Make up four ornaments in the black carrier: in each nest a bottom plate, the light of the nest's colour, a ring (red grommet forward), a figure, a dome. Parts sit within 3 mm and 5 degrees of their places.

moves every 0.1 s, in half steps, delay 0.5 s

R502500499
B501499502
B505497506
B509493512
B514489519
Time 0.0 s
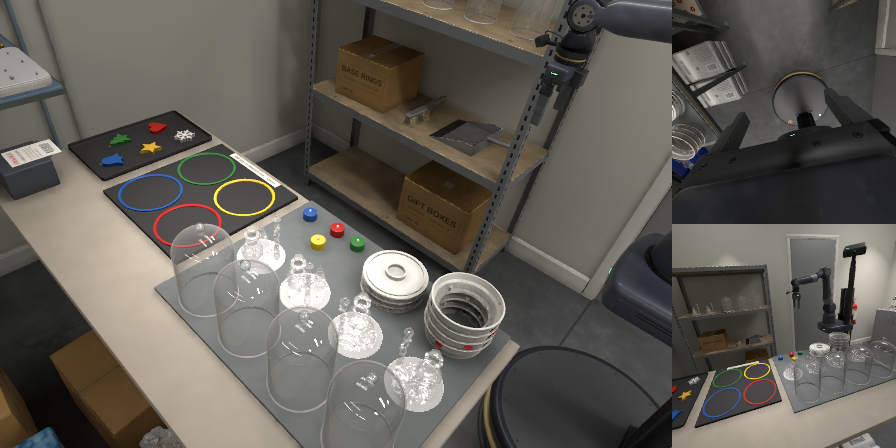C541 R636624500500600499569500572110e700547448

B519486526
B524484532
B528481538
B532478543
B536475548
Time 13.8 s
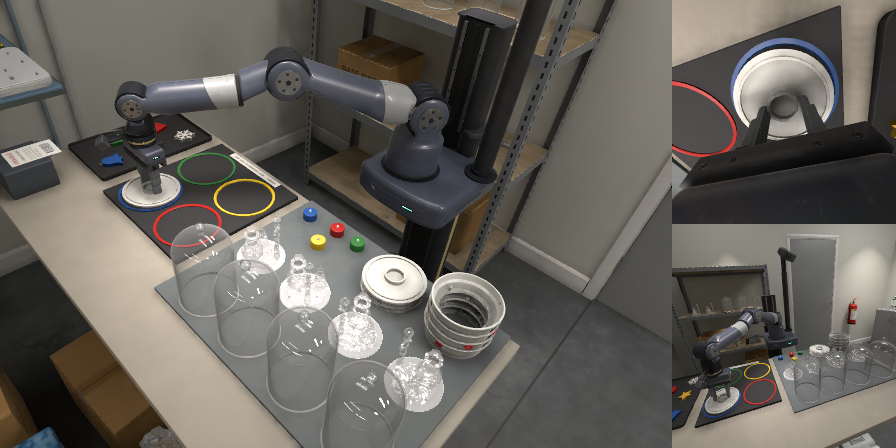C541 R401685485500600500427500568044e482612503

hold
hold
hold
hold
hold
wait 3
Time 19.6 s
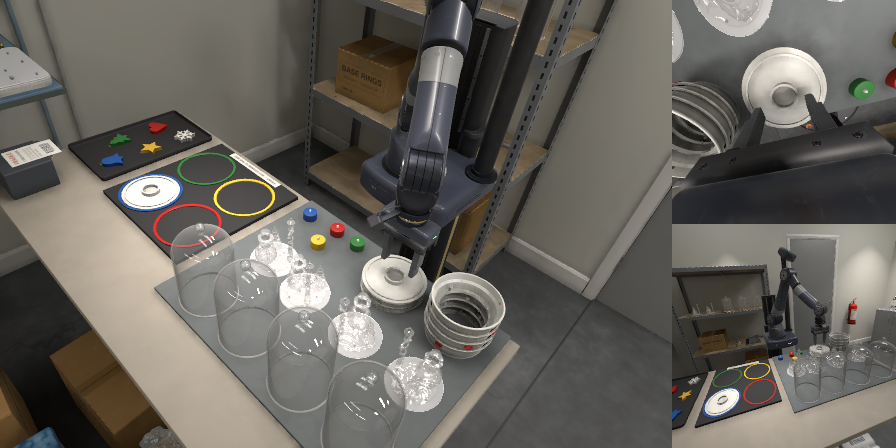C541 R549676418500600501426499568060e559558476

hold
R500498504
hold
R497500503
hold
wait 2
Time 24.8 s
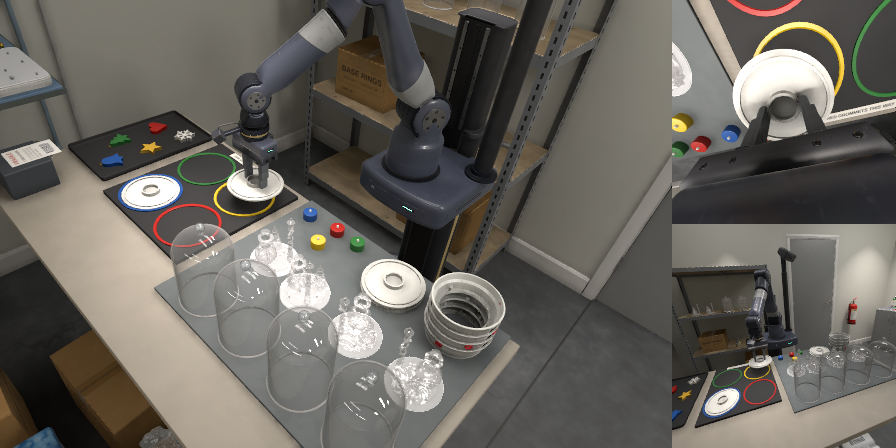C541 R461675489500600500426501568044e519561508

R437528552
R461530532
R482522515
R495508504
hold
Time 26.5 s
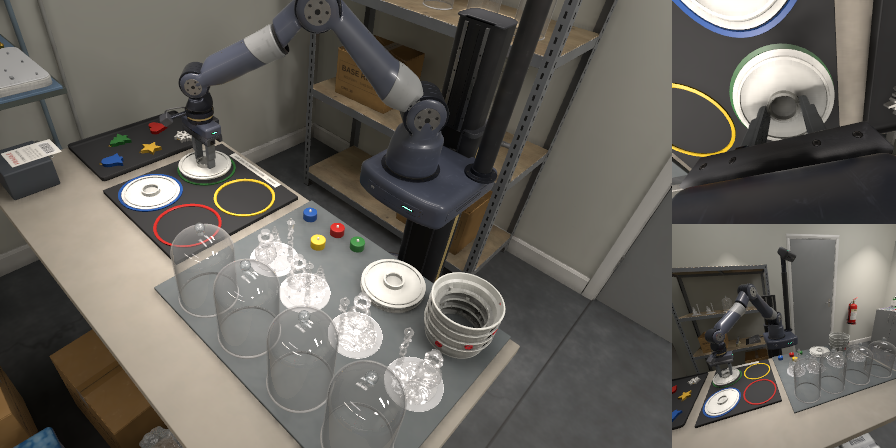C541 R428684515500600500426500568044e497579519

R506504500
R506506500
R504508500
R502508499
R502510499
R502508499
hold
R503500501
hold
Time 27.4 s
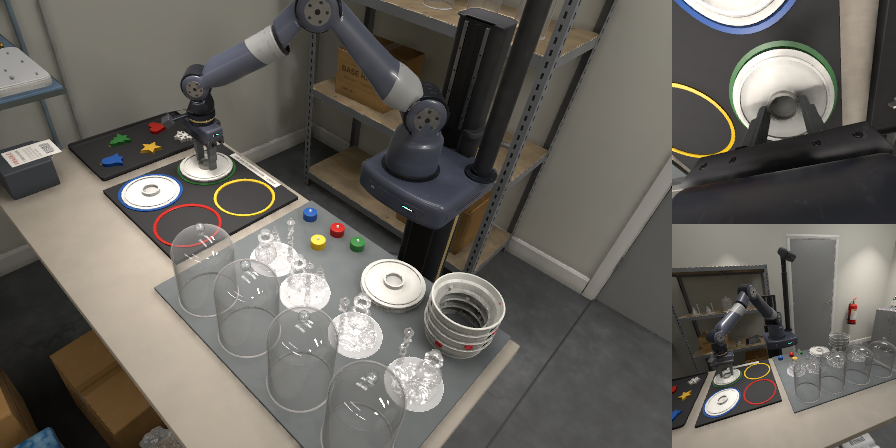C541 R429686515500600500426500568044e497579518

hold
R503500501500502500516
hold
R500500500500500500500
hold
R502492499
R503478501
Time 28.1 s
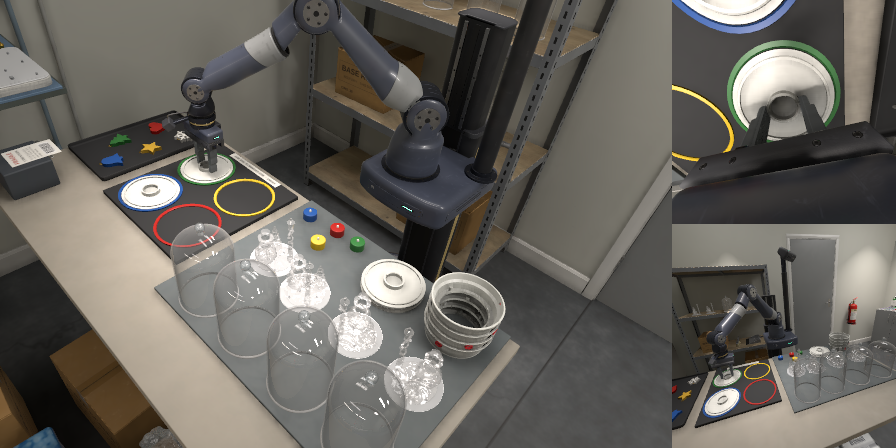C541 R429688515500600500426500568044e497579518

R509466495
R523458481
R546460463
R570468443
R586478428
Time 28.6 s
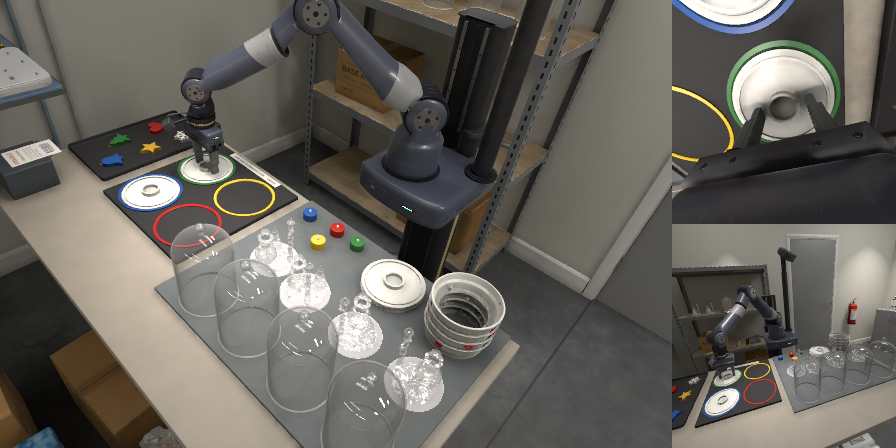C541 R429687515500600500427500568060e497579518

R593484424
R595488423
R595492423
R597494422
R597496422
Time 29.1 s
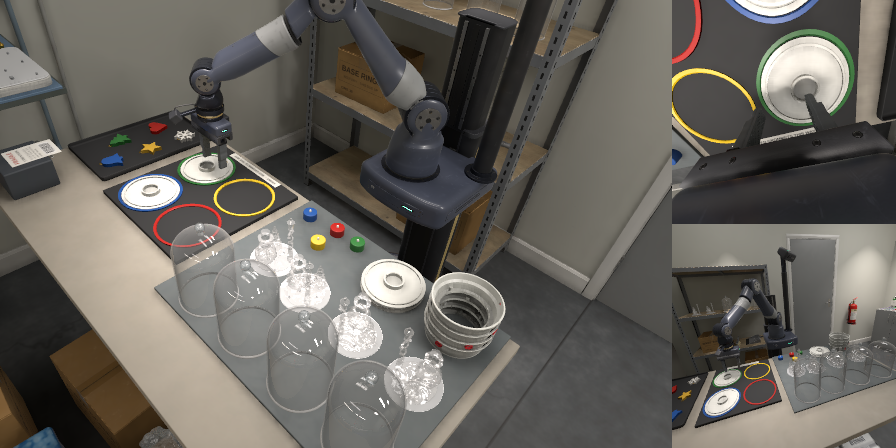C541 R438678507500600500427500568060e506570515

R595498423
R594498421
R595496423
R593496424
R595498423
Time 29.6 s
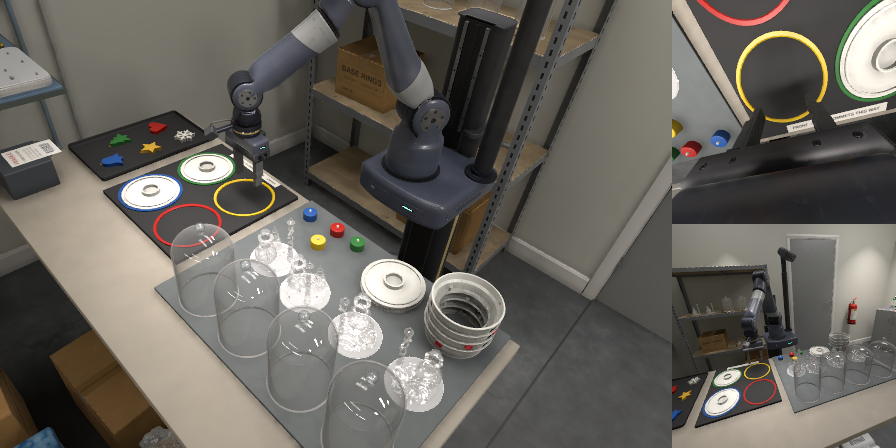C541 R466675484500600500427499568060e525558505

R594498421
R594496421
R594496421
R593498424
R592500422
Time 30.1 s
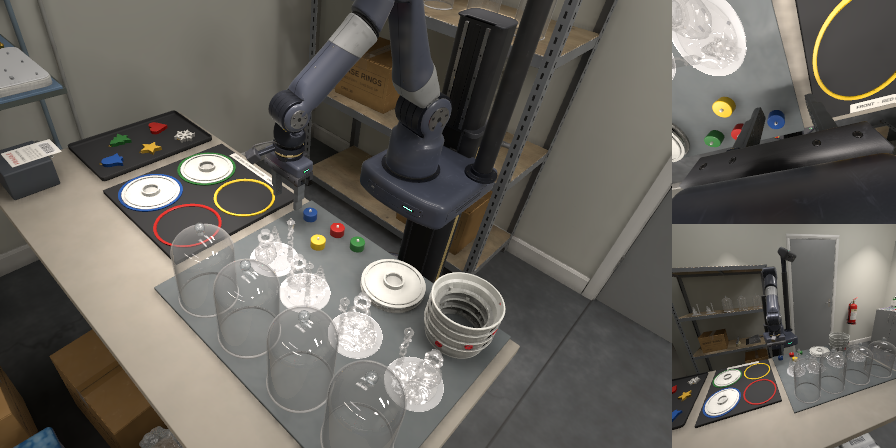C541 R492675463500600501427499568060e538554497

R594500421
R593504419
R592508422
R586514428497500499500
R574522437
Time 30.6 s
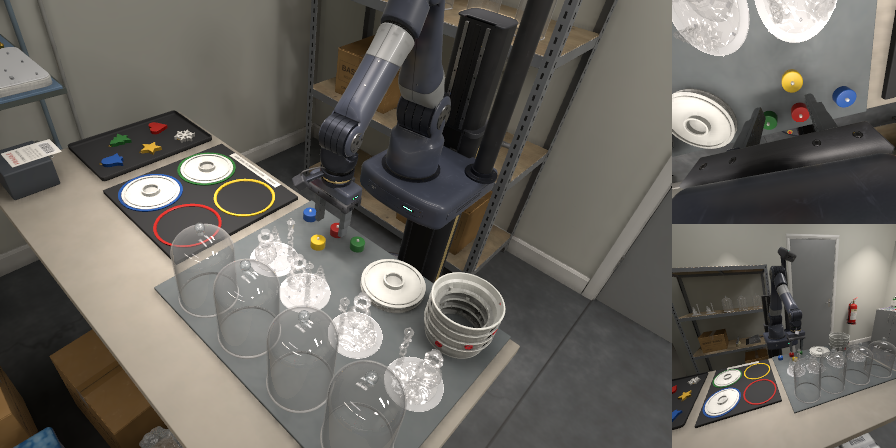C541 R516675445500600501427499568060e547553491

R548528458
R526526477
R508514493
hold
hold
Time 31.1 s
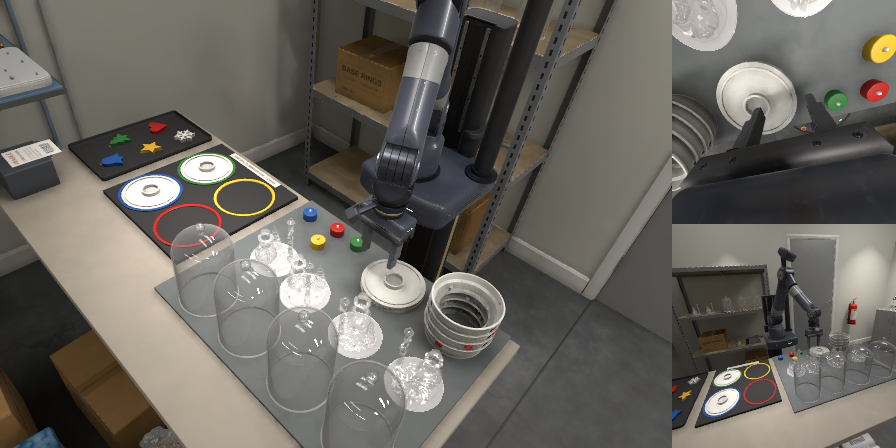C541 R543677423499600500427499568060e558558477

hold
hold
hold
R497498503
hold
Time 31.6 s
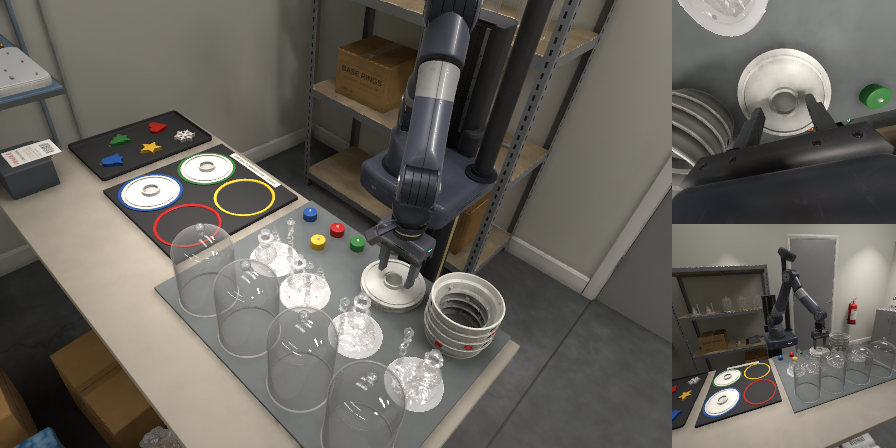C541 R548682418500600500427500568060e559560473

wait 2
R499500503
R500504504
R500508504
R499510503
R501510502
R501510502
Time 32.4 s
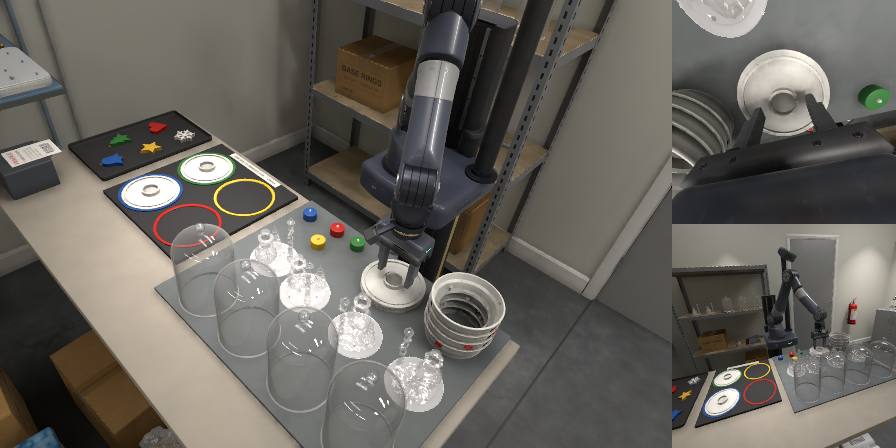C541 R548681418500600500427500568060e559560474

R499508503
R499504503
hold
hold
R499498503500500500460
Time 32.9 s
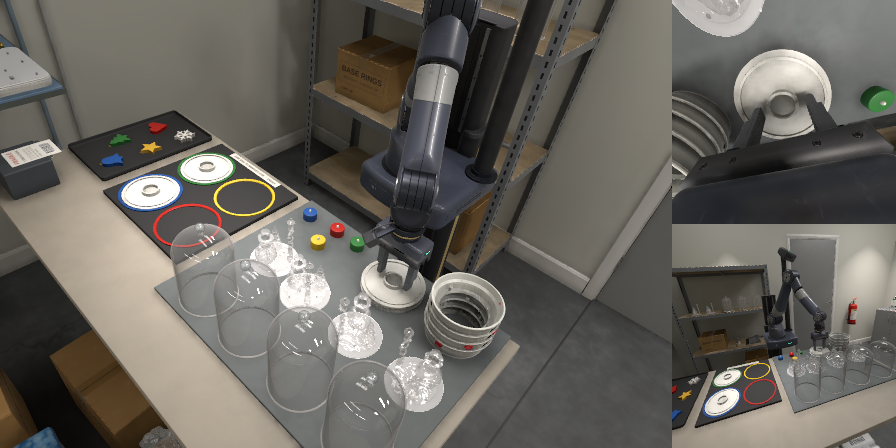C541 R548684419500600500427500568060e558561472

R499498503500500500460
R498498501500500500460
R500500500500500500460
R501500502500500500490
R501500502500500500490
R499496503500500500490
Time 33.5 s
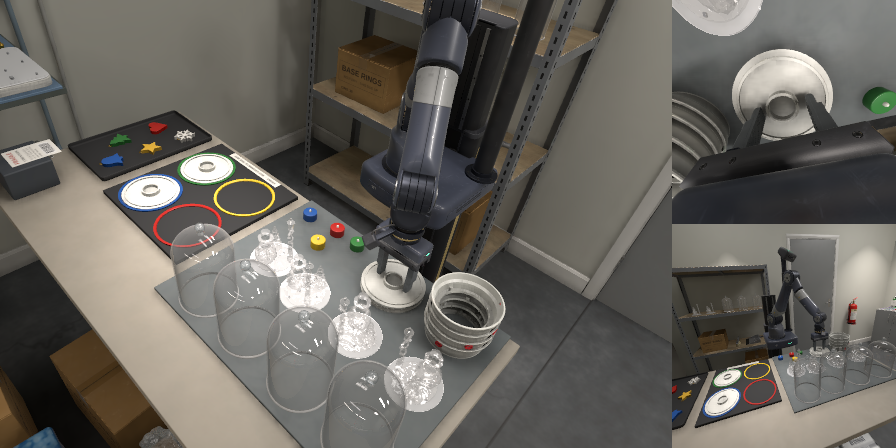C541 R548685419500600500427500568056e558561471

R499486503
R499470503
R495450504
R485428506
R466408513
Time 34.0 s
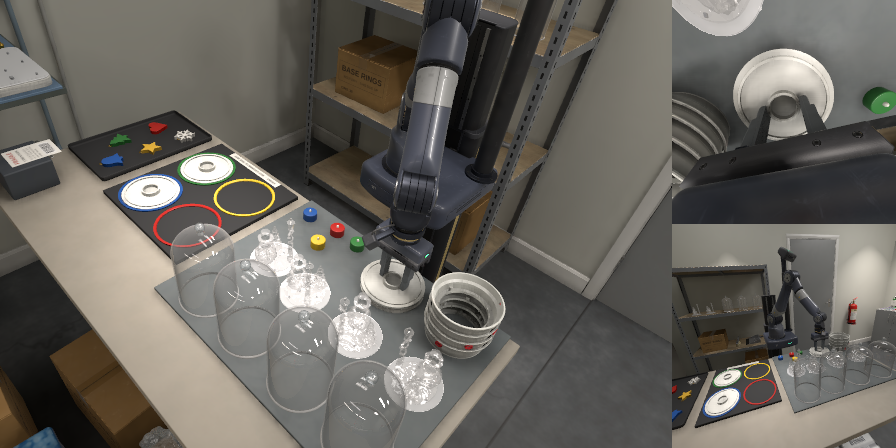C541 R548685419500600500427500568044e558561471

R444402522
R421412528
R403430533
R392450537
R387466539
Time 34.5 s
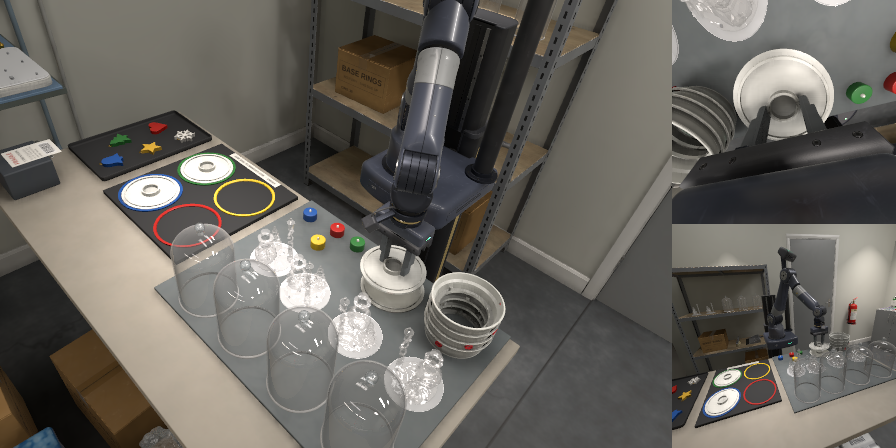C541 R544669420500600500427500568044e559555482

R381478541
R381486541
R381492541
R381494541
R381496541
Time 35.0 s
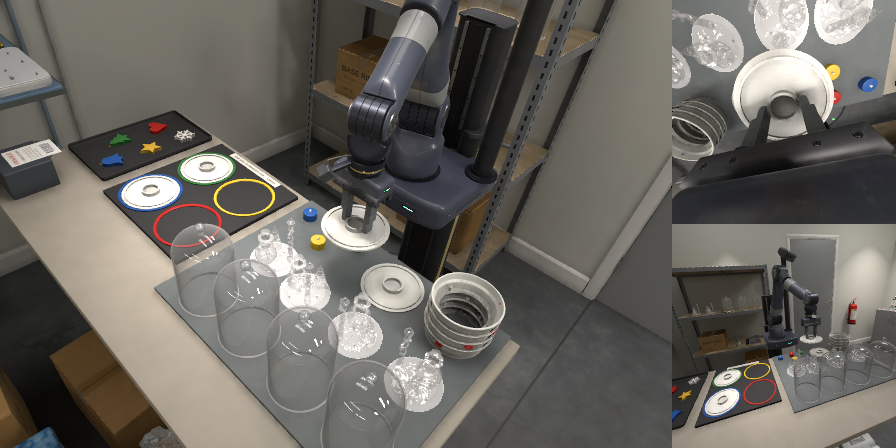C541 R522653427500600500427500568044e554552492

R381496541
R383496541
R383500541
R383508541
R385522540
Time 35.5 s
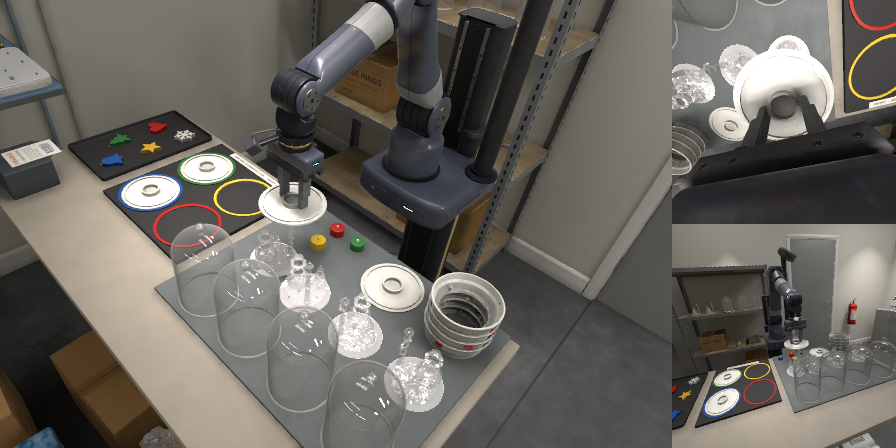C541 R486650438501600500427501568044e539555493

R390538538
R400556536
R415576530501500502500
R434594523
R456604515
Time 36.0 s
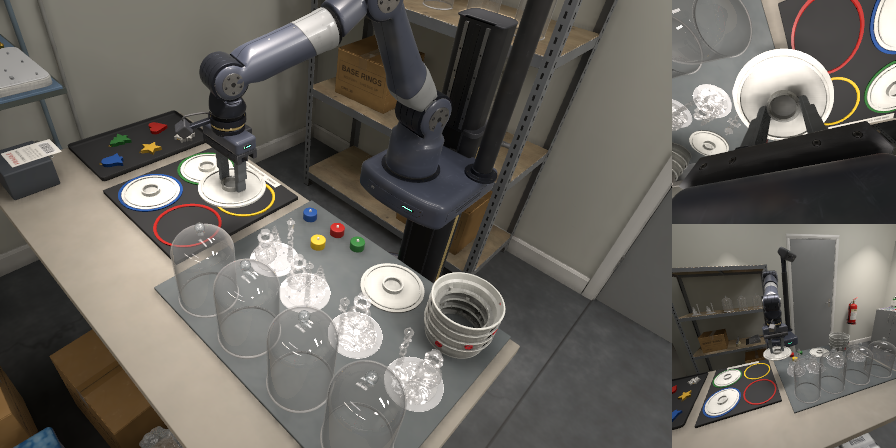C541 R454651449501600500427501568044e520565492

R476598509
R491574504
R498546501
R502520499
hold
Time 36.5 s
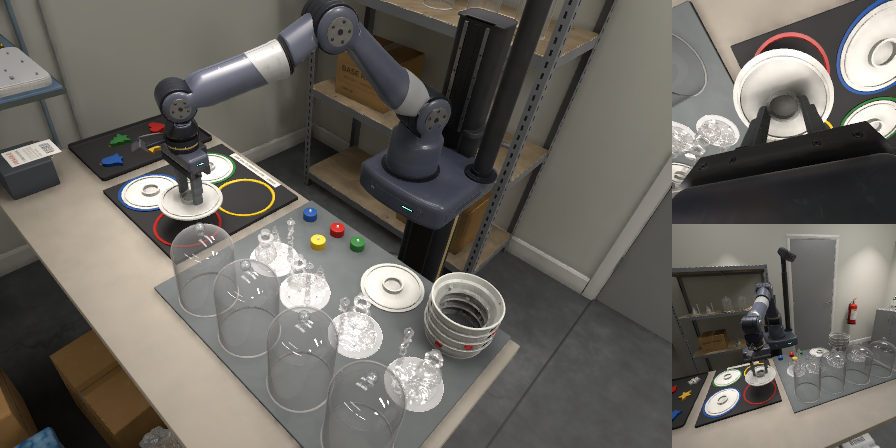C541 R433670456501600500427500568044e505579490

hold
hold
hold
hold
R503498501
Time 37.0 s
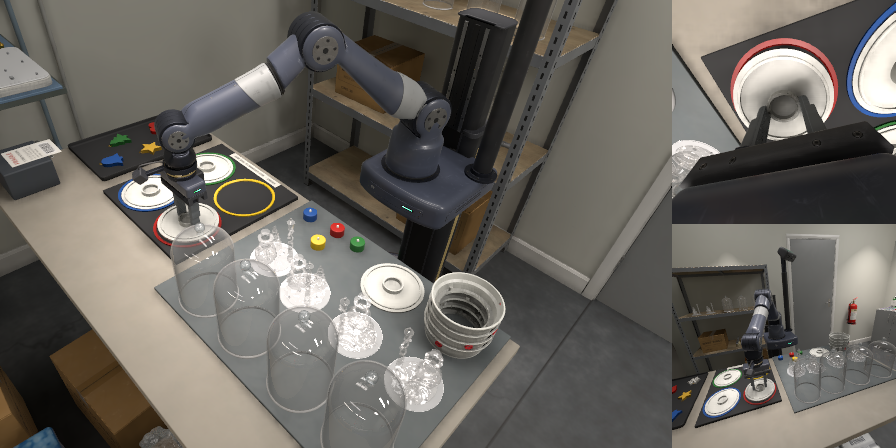C541 R431685456500600500427500568044e499588489

R504498500
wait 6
R499500503
R494502502
R494504502
R497506503
R501508502
R503510501
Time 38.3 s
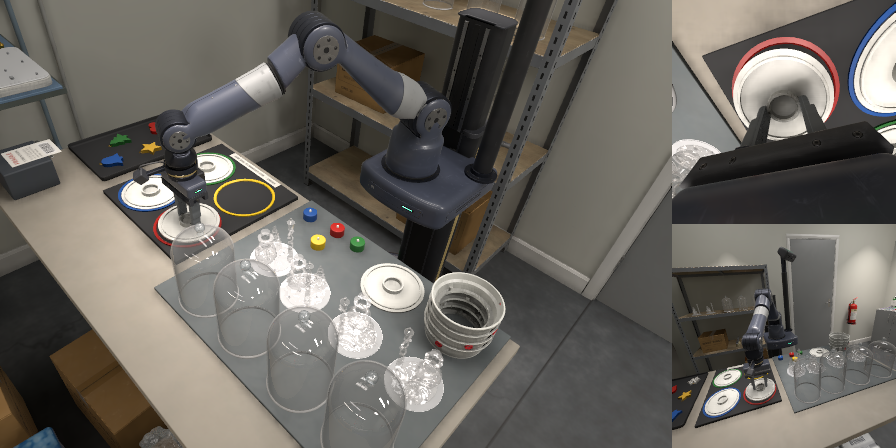C541 R431685456500600500427500568044e499587489

R503508501
hold
hold
R501498502
hold
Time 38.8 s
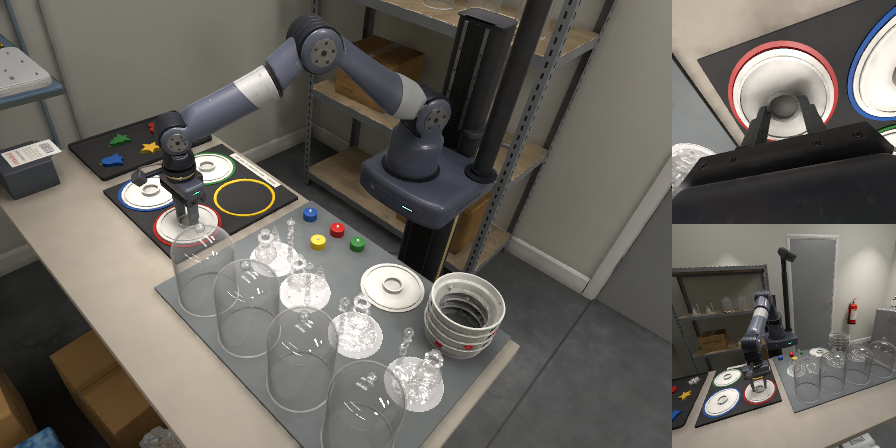C541 R430687456500600500427500568044e498589489

hold
hold
R503498501500500500516
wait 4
R501490502
R501476502
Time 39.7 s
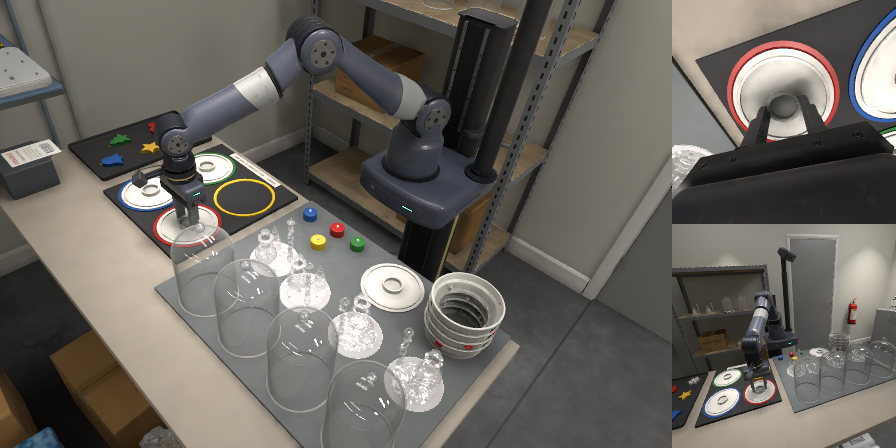C541 R430687456500600500427500568049e497589488

R504452500
R510432498
R525414493
R546400487
R571404477
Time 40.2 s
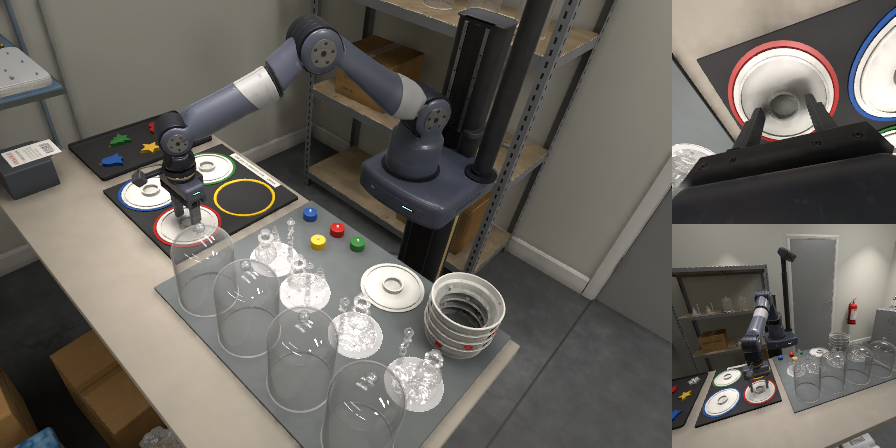C541 R430685456500600500427500568060e498588489

R589420470
R605440466
R610458464
R616472462
R616480462
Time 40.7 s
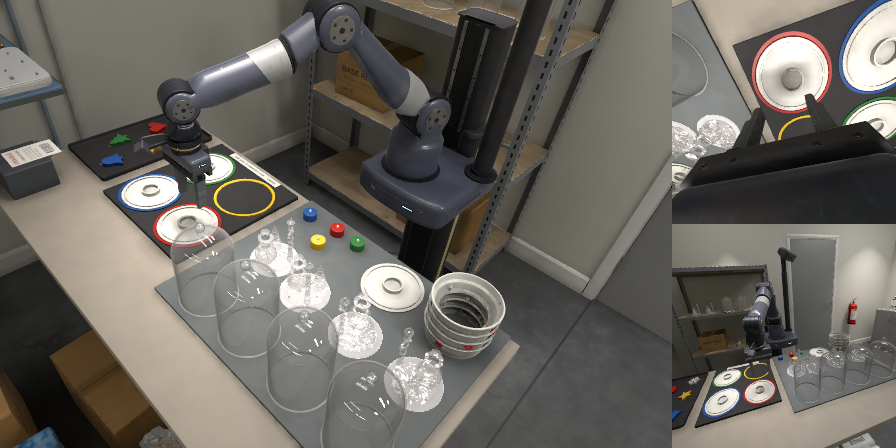C541 R440663453500600500427500568060e509574491

R619486463
R619490463
R620492460
R618492461
R618494461
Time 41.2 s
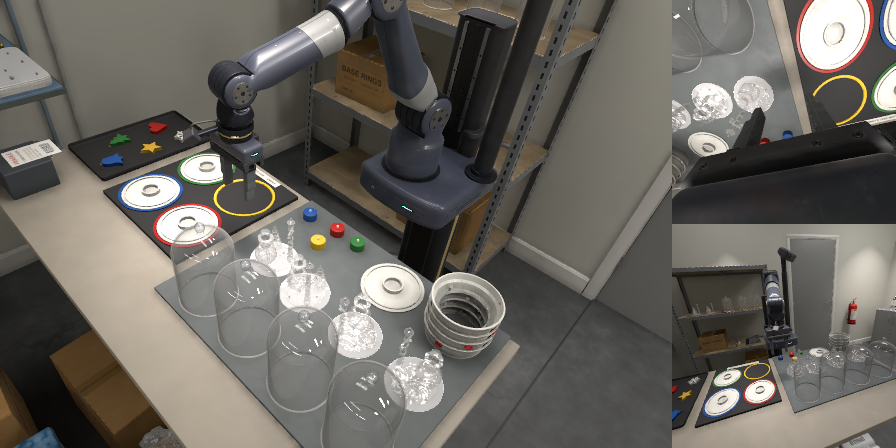C541 R466652444499600500427499568060e526561491

R618494461
R618500461
R618510461
R614526463
R610542464
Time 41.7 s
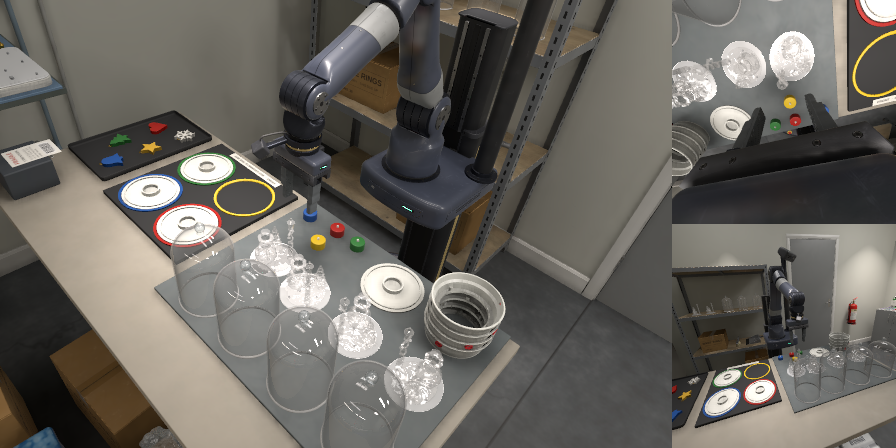C541 R502650433499600501427499568060e547553493

R597564469
R582584473
R557598480
R536604488
R519588495497500499500
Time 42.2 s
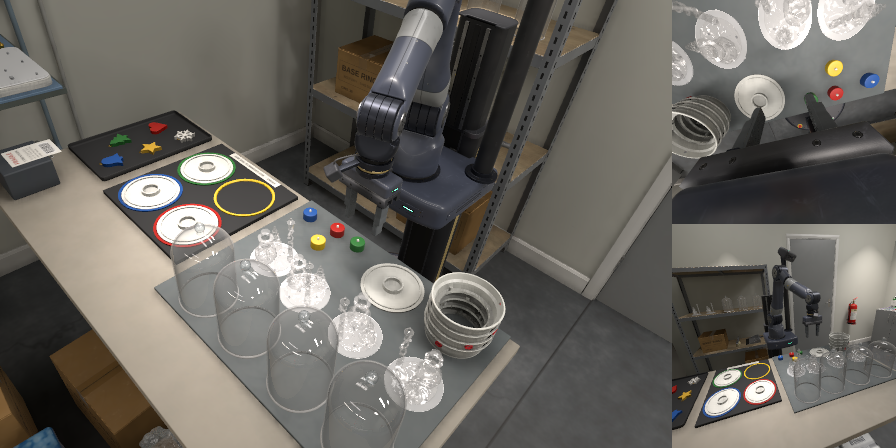C541 R534655423499600501427499568060e557552490

R508564499
R501536502
R499514503
hold
hold
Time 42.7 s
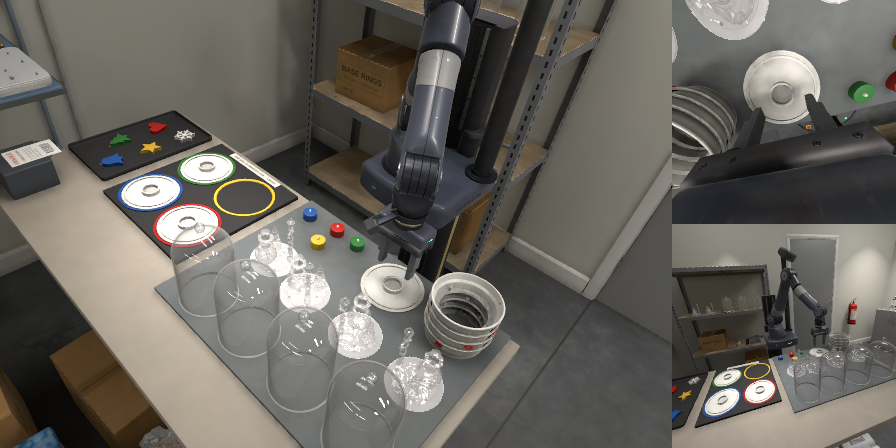C541 R548678418500600501427499568060e559558477

hold
hold
R497498503
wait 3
R499500503
R499504503
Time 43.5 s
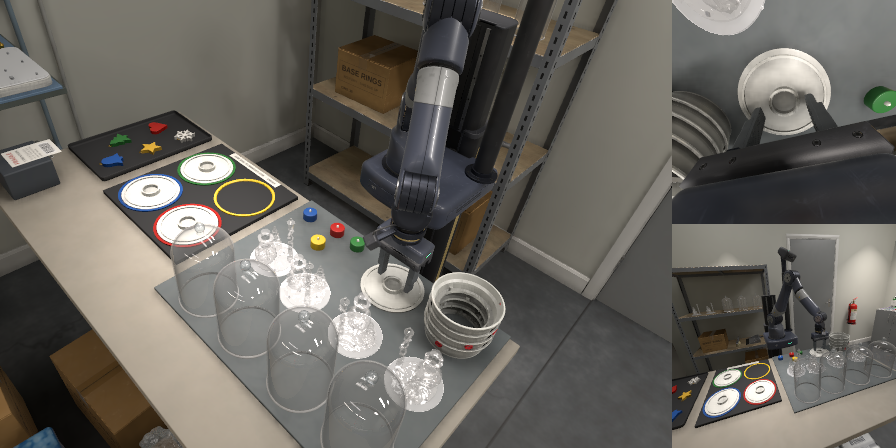C541 R548685418500600500427500568060e558561471

R499508503
R499510503
R499510503
R499510503
R501510502
R501506502
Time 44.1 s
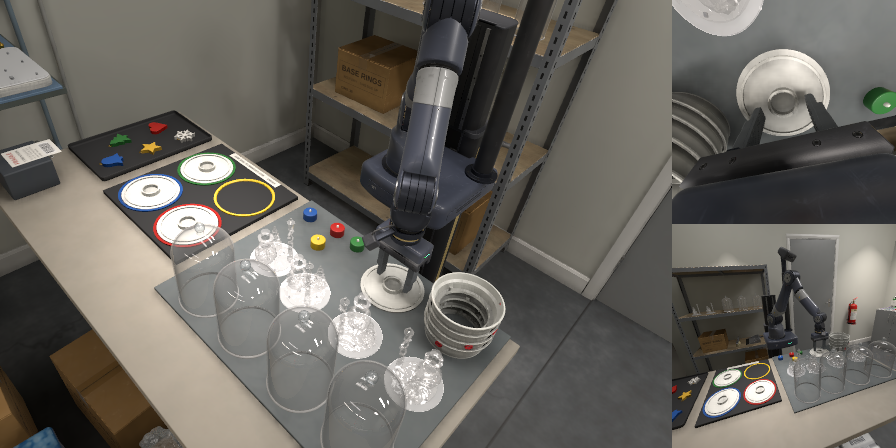C541 R548686419500600500427500568060e558562471

hold
R499498503
hold
R499498503500500500492
hold
